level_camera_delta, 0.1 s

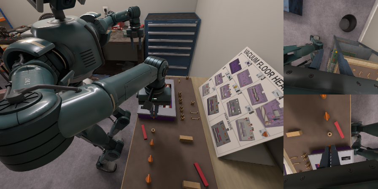R 34 399 332, 0 100 0, -100 0 7, 4. L -50 342 889, 0 100 1, 99 0 -14, 40. Base. Camera 507, -3 66 75, 100 4 0

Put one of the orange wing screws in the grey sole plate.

R507495549500479500496 L500500500 B500500500
